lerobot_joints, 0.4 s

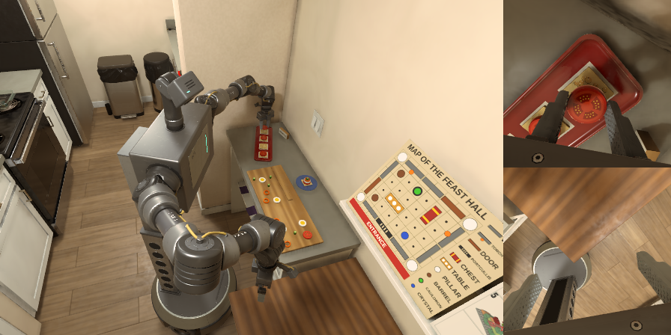R joints -56 134 48 119 -65 12 157, 458 -348 261, 0 0 -100, 0 -100 0, 110. L joints 73 75 -129 40 -43 36 -155, 284 827 52, 0 0 -100, 74 68 0, 43. Torso joints 927. Base. Camera 461 -805 1217, -11 72 -69, 98 19 4
{"right_j1.pos": -56.2, "right_j2.pos": 134.1, "right_j3.pos": 47.6, "right_j4.pos": 119.1, "right_j5.pos": -64.6, "right_j6.pos": 12.1, "right_j7.pos": 157.3, "right_grip.pos": 100, "left_j1.pos": 72.7, "left_j2.pos": 74.9, "left_j3.pos": -129.2, "left_j4.pos": 40.2, "left_j5.pos": -43.1, "left_j6.pos": 35.6, "left_j7.pos": -154.5, "left_grip.pos": 39, "t1.pos": 926.8, "forward.pos": 0.0, "left.pos": 0.0, "turn_left.pos": 0.0}

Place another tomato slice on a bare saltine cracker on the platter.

{"right_j1.pos": -56.2, "right_j2.pos": 134.2, "right_j3.pos": 47.6, "right_j4.pos": 119.0, "right_j5.pos": -64.5, "right_j6.pos": 12.1, "right_j7.pos": 157.3, "right_grip.pos": 100, "left_j1.pos": 67.8, "left_j2.pos": 73.1, "left_j3.pos": -128.2, "left_j4.pos": 38.1, "left_j5.pos": -39.2, "left_j6.pos": 37.4, "left_j7.pos": -151.8, "left_grip.pos": 39, "t1.pos": 926.8, "forward.pos": 0.0, "left.pos": 0.0, "turn_left.pos": 0.0}
